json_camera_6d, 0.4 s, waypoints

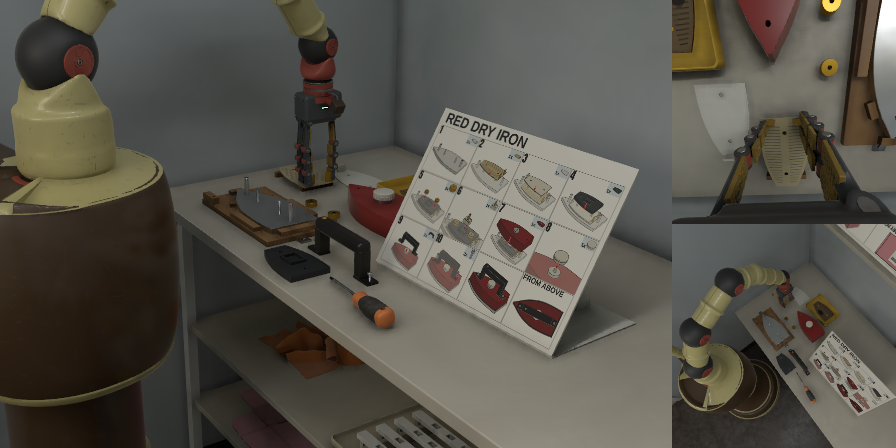R -38 -112 2078, -1 93 37, -83 20 -51, 51. Base. Camera 701, 1 -93 -37
{"arm": {"position": [-0.038, -0.112, 2.078], "rotation": [0.551, 0.310, -0.774, -0.834, 0.199, -0.514], "gripper": 0.051}, "base": [0.000, 0.000, 0.000]}

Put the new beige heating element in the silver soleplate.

{"arm": {"position": [-0.038, -0.115, 2.076], "rotation": [0.551, 0.310, -0.775, -0.834, 0.198, -0.515], "gripper": 0.041}, "base": [0.000, 0.000, 0.000]}
